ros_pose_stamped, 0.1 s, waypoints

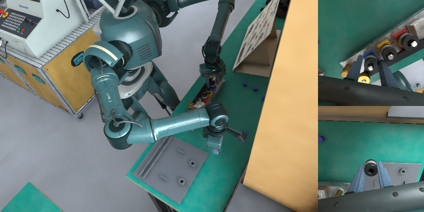R 517 -252 148, 1 1 -100, 18 -98 0, 27. L 360 101 90, 0 0 -100, -78 -62 0, 37. Base. Camera 670 -676 961, -43 48 -76, 86 49 -17
right_pose: {position: {x: 0.5168, y: -0.2524, z: 0.1476}, orientation: {x: -0.996, y: -0.091, z: -0.005, w: 0.003}}
right_gripper: {position: 0.0267}
left_pose: {position: {x: 0.3604, y: 0.1014, z: 0.0904}, orientation: {x: -0.901, y: 0.433, z: 0.000, w: 0.002}}
left_gripper: {position: 0.0366}
base: {forward: 0.0000, left: 0.0000, turn_left: 0.000}

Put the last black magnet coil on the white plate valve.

right_pose: {position: {x: 0.4529, y: -0.1642, z: 0.1618}, orientation: {x: -0.970, y: -0.244, z: -0.002, w: 0.001}}
right_gripper: {position: 0.0186}
left_pose: {position: {x: 0.3713, y: 0.1113, z: 0.1254}, orientation: {x: -0.901, y: 0.433, z: 0.001, w: 0.001}}
base: {forward: -0.0002, left: -0.0004, turn_left: 0.000}
